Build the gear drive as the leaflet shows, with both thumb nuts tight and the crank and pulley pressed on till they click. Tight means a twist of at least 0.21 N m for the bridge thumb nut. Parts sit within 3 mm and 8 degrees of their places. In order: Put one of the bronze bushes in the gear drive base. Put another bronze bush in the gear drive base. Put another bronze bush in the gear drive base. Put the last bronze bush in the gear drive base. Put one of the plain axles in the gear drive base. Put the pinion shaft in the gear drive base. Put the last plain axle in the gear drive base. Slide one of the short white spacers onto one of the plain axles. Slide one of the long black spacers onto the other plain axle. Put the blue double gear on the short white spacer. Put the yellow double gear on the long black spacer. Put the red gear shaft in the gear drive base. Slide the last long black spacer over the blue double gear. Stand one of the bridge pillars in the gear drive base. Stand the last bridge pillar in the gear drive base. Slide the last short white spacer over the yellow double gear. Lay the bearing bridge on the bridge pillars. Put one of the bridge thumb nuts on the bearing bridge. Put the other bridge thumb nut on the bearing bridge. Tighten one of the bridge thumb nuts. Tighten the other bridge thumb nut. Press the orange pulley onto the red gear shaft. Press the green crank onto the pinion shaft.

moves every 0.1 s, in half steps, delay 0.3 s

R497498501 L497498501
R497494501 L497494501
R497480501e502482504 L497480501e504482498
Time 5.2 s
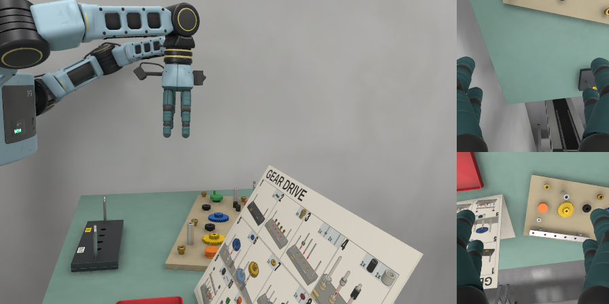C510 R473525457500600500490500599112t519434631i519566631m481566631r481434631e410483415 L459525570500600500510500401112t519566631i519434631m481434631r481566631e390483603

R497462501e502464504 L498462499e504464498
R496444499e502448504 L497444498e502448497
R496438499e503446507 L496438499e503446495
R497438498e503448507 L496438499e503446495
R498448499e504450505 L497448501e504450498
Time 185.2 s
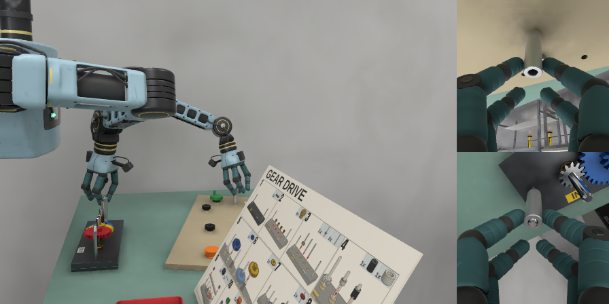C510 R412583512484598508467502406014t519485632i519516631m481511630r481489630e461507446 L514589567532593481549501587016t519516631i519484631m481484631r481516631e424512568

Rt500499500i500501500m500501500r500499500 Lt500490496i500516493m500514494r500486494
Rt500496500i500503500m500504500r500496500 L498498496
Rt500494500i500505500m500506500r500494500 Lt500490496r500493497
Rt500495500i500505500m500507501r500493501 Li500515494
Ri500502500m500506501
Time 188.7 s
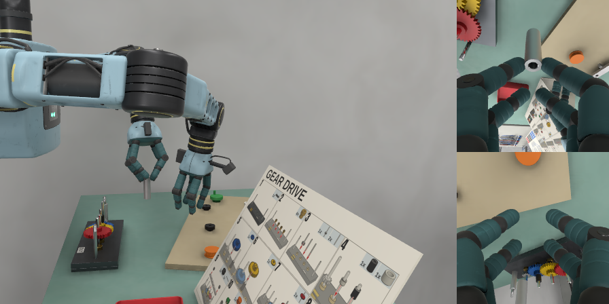C510 R479572471483598506467500406026t519479632i519521631m481520631r481479631e472502394 L452558483517593467590499543013t519515631i519485631m481490630r481511630e420485570

L422528397497522501500t500498499i500503499m500499501r500501501e554516394
L447538433497516501500t500499499r500502501e535524423
L472532467i500503499m500498500r500502501
hold
Lt500496499i500506498m500502499r500498499
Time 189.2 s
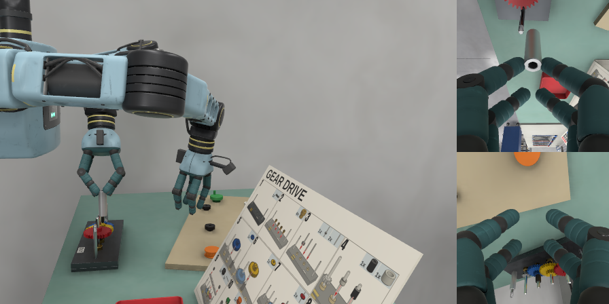C510 R479572471483598506467500406026t519479632i519521631m481520631r481479631e472502395 L432560455510593465597499524013t519515631i519485631m481490630r481511629e436484545

Lt500493498i500510496m500507497r500493497
Lt500491497i500514494m500510496r500490496
Lt500492497i500513495r500493497
L497500501t500494498i500510496m500503499r500498499
Lt500496498i500508497m500500501r500500501
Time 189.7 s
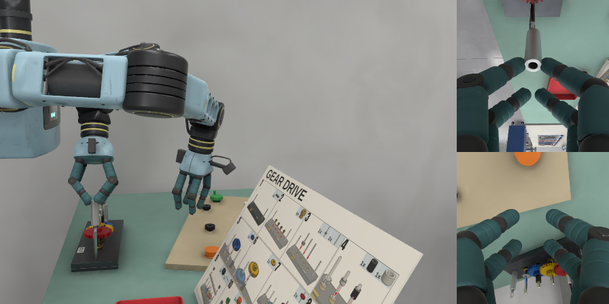C510 R479572471483598506467500406026t519479632i519521631m481520631r481479631e472502395 L429564450508593463598500521012t519514631i519486631m481492629r481508629e439486540

R498498503 Lt500497499i500506498m500498501r500502501
Li500505498m500498501r500502501
hold
Lt500497499m500498500
Lm500499500
hold
L497500501503500502500t500495498i500508497m500502499r500498499
L496500502509500504500i500509497m500503499r500497499
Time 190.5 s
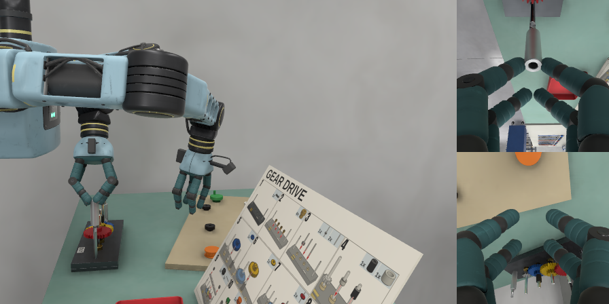C510 R479572471483598506467500406026t519479632i519521631m481520631r481479631e472502395 L429564450508593463598500521013t519515631i519486631m481491629r481509629e439486540

L496500502512500503500m500503499
Lt500494498i500510496m500503499r500497499
hold
L497498501r500498499
Lt500495499i500509497m500501500r500499500
Li500508497
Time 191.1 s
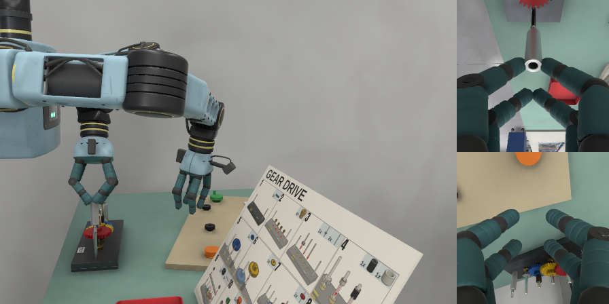C510 R479572471483598506467500406026t519479632i519521631m481520631r481479631e472502395 L429564451506594468598500521012t519514631i519486631m481493629r481507629e439485538

hold
Lt500496499i500506498m500499500r500501500
L498500503t500497499i500505499m500498501r500503501
Lt500498499i500504499m500497501
Li500503499m500497501r500503501
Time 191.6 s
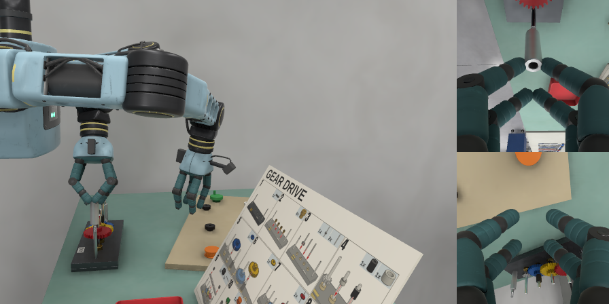C510 R479572471483598506467500406026t519479632i519521631m481520631r481479631e472502395 L429564451506595468598500521012t519515631i519486631m481493629r481507629e439485538

L496500502m500497501r500503501
Lt500498500i500503499
Lt500497499i500505498m500501500r500499500
Lt500496499i500507498m500503499r500497499
L498500499502500501500i500506498m500502499r500498499
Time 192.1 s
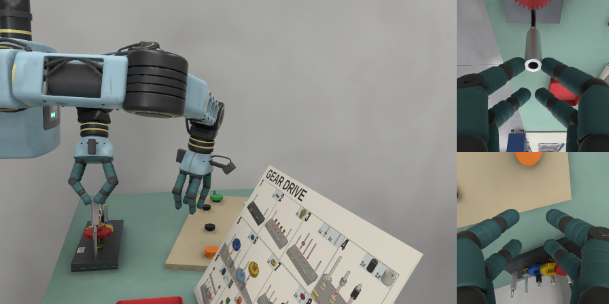C510 R479572471483598506467500406026t519479632i519521631m481520631r481479631e472502395 L429564451506595468598500521013t519515631i519485631m481490630r481511630e439485538

L499500497503500502500t500497499i500504498m500499500r500501500
L498504496t500498500i500503499
L498506499m500498501r500502501
L497510501
L497508501t500498499i500503499r500502500
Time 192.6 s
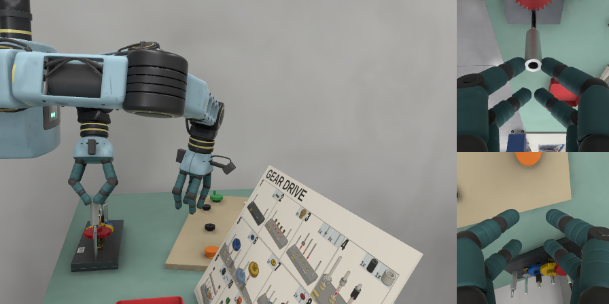C510 R479572471483598506467500406026t519479632i519521631m481520631r481479631e472502395 L429565451506595469598501521013t519515631i519486631m481491629r481510630e439485538

L497508501m500499500
Lt500499499i500502499r500501500
Lm500499500
Lt500497499i500505498m500502499r500498499
Lt500494498i500510497m500507498r500493498
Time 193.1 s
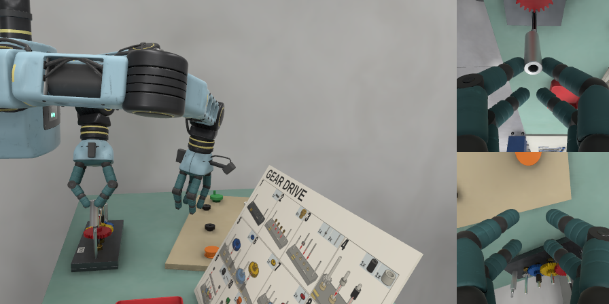C510 R479572471483598506467500406026t519479632i519521631m481520631r481479631e472502395 L429566451505595470598501521013t519515631i519485631m481489630r481512630e440486537

L497498501t500491497i500514495m500511496r500489496
L497492501m500509496
L497484501t500493497i500511496m500504498r500496498
L499480502t500495498i500508497m500500499r500499500
L499478502t500496499i500506498m500498501r500501501
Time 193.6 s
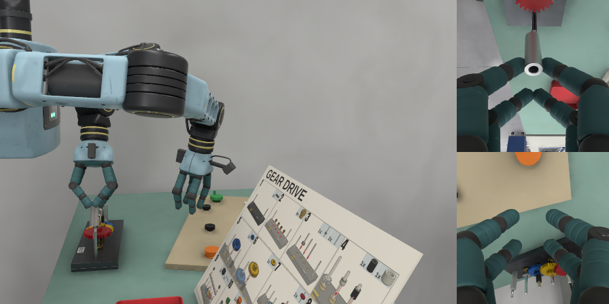C510 R479572471483598506467500406026t519479632i519521631m481520631r481479631e472502395 L429566451505595470598501521012t519514631i519486631m481494629r481507628e440486537

Lt500497499i500505498m500498501r500503501
Li500505499m500498501
Lt500497499i500504499m500497501r500503501
Lt500498500i500503499
Lr500502501
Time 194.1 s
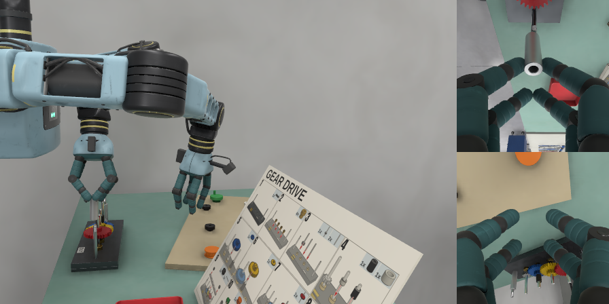C510 R479572471483598506467500406026t519479632i519521631m481520631r481479631e472502395 L429563451505595470598501521013t519515631i519486631m481492629r481509629e439485538

hold
L497504501
L498510499503500499500i500503499m500499500r500501500
L498514499
L498516499503500499500t500498499m500498500r500501500
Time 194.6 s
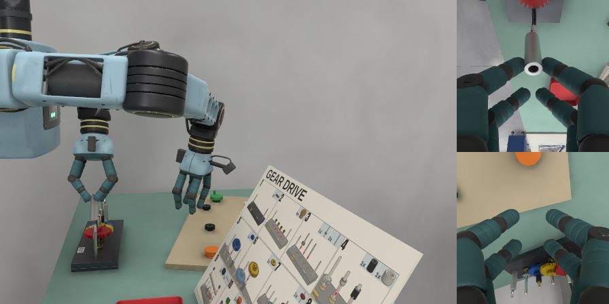C510 R479572471483598506467500406026t519479632i519521631m481520631r481479631e472502395 L429563451505595470598501521014t519515632i519485631m481490630r481511630e439485538

L497514501503500499500i500502499r500501500
L497512501
L497508501i500504499m500501500r500499500
L497508501t500495498i500509497m500505498r500495498
L497508501t500494498i500511496m500507498r500493497
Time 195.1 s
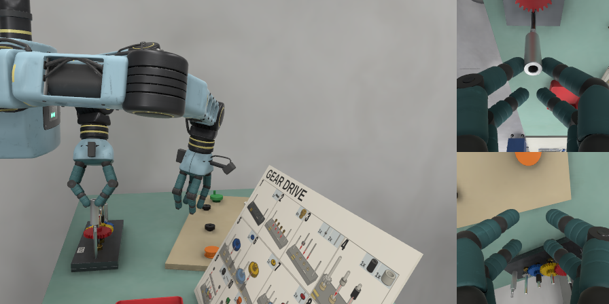C510 R479572471483598506467500406026t519479632i519521631m481520631r481479631e472502395 L429566451506596472598501521014t519515631i519485631m481488630r481512630e440486536

L497508501i500509496r500495498
Li500508497m500502499r500498499
Lt500496499i500507498m500500501r500501501
Lt500497499i500505498m500498501r500502501
Li500505499m500498501r500503501
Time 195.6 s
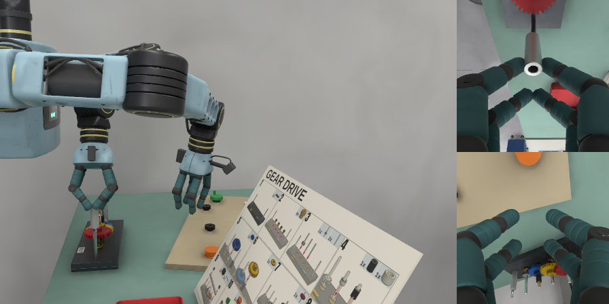C510 R479572471483598506467500406026t519479632i519521631m481520631r481479631e472502395 L429568451506596472598500521012t519514631i519486631m481493628r481507628e440487535

Lt500498499i500504499m500497501r500503501
Li500503499
R499496502500502500500t500496500i500504500m500505500r500496500 L497502501t500499500m500497501r500502501
R507486507499516497500 L497516501t500497499i500505498m500499500r500501500
R522476515498532496500 L497532501t500496499i500507498m500502499r500498499e504512493
R540476527496556492500 L499544502i500506498e505518489
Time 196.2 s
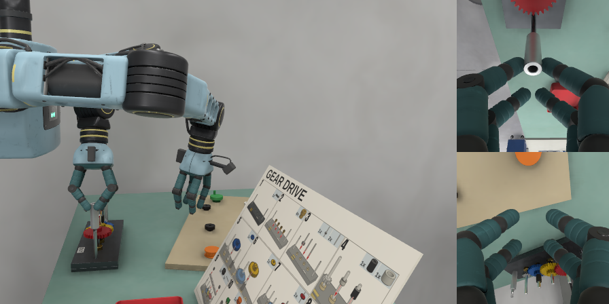C510 R479572471483598506467500406026t519479632i519521631m481520631r481479631e472502395 L429568451506596472598500521013t519515631i519485631m481490630r481510630e440487535

R554486534494574491500 L497548501t500495499i500507498m500503499r500497499e507522490
R562500540492586490500 L498550503e507526490
R566510542492590490500 L496550502t500496499i500506498m500501500r500500501
R566524545490590491500 L497548501t500498499i500505498m500499501r500502501
R565536544488590492500 L497546501i500504499m500497501
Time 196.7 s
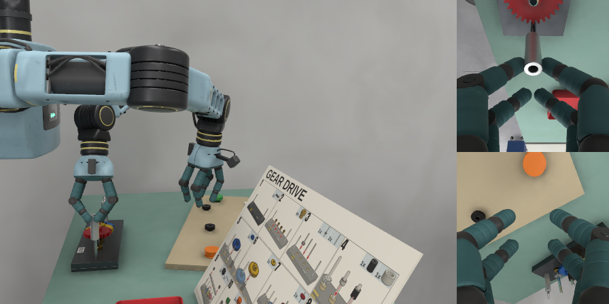C510 R486569475488599508442499419033t519475632i519525631m481525631r481476631e473500398 L429575450505596472598500521013t519514631i519486631m481491629r481509629e441490533

R565556544487590494500 L497534501r500503501
R562572540489584495500 L497522501t500498499i500502499r500502500
R548580530492564494500 L497508501t500499500i500501500m500501500r500499500
R528576519493542496500 Lt500501500i500499500m500501500r500499500
R512552508498520496500 Lt500503500i500497500m500498500r500502500
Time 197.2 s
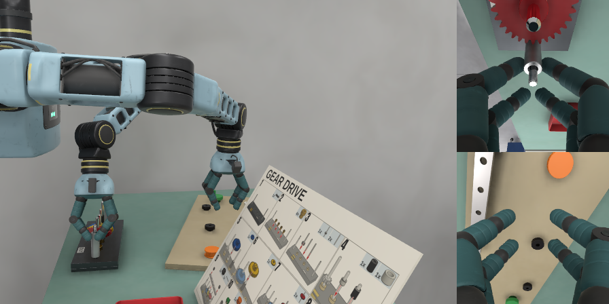C510 R502576485498600503402498479034t519475632i519525631m481525631r481475631e473502413 L429586451505596472598501521013t519515631i519485631m481490630r481511630e442496531

R503528502 Lt500505500i500495500m500495500r500505500
Lt500505500i500495500m500491501r500508501
L498496499t500503500i500497500m500492501r500507501
L497480501r500505501
L499460502m500497500r500503500
